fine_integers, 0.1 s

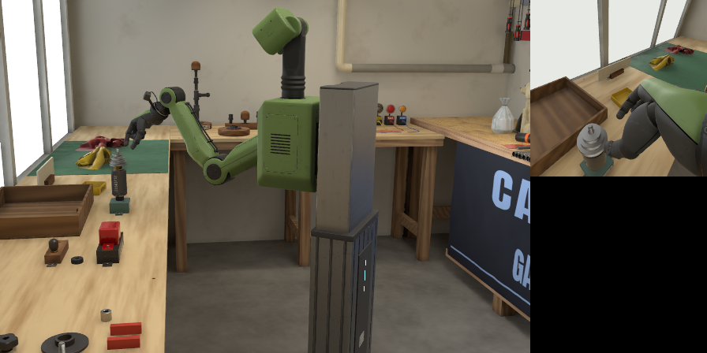R 683 -120 225, 26 42 -87, 86 -50 1, 27, tips 16 18 124, 16 75 125, 6 44 70, -10 41 63. Base. Camera -542 1480 565, 40 -89 -22, -91 -42 1
68273,-11998,22521,-24491,-14142,-6493,2654,1613,1770,12435,1575,7491,12539,642,4357,6959,-993,4057,6268,0,0,0

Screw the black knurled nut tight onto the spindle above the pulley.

67691,-13219,23592,-24766,-13776,-6562,2662,1537,1779,12436,1568,7516,12540,642,4328,7314,-993,4014,6551,9,0,7
